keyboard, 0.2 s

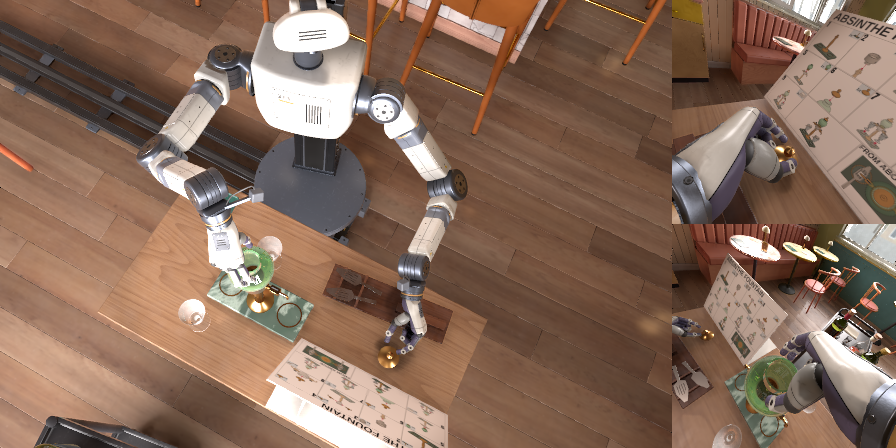R -142 1289 404, 28 96 2, 5 1 -100, 68, tips 15 5 124, 24 88 125, 6 88 125, -10 41 64, -22 40 57. L 233 1596 270, -58 57 -58, -71 0 71, 16, tips 15 -25 124, 15 -69 125, 7 -43 74, -10 -40 66, -22 -39 59. Base. Camera 2407, 4 93 36, 100 -5 0

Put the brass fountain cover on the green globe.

R> x1 thumb 0 1 0 L> x1
